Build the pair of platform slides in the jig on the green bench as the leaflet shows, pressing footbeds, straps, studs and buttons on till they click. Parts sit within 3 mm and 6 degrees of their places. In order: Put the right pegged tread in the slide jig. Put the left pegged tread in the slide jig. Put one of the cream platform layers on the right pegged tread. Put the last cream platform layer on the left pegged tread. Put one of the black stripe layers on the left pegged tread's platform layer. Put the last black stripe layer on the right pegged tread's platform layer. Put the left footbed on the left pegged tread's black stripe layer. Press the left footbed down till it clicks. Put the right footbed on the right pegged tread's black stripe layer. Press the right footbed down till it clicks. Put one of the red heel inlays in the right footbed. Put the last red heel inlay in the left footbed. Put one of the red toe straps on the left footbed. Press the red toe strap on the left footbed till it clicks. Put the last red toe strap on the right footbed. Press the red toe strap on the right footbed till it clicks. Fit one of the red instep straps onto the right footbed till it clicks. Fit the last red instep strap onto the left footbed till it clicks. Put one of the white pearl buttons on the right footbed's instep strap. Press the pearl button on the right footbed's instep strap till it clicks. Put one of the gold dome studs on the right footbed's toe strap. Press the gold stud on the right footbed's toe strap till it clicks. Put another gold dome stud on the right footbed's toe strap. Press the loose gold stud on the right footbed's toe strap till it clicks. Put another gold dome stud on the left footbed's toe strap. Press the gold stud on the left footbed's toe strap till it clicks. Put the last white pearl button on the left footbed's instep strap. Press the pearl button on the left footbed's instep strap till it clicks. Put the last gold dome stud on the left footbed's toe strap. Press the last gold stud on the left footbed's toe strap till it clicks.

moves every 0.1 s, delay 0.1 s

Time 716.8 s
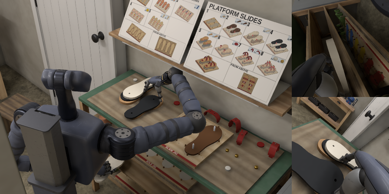C536 R505780641489599508428486568094t515492624i523601626m506602626r490540566l479539560e548749547 L447873593551546573418500558047t515496625i516414626m507455562r490457556l478458551e333818553

R468503548500497499500e465497550
R470503544498498496500e461491548
R474502538495498492500
R481501527495499491500
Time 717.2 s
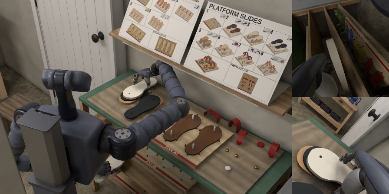C536 R492782660494600503425493566094t515492624i523601626m506602626r490540566l479539560e531745568 L447873593551546573418500558047t515496625i516414626m507455562r490457556l478458551e333818553

R488502517497499493500
R496501508499500496500
hold
hold
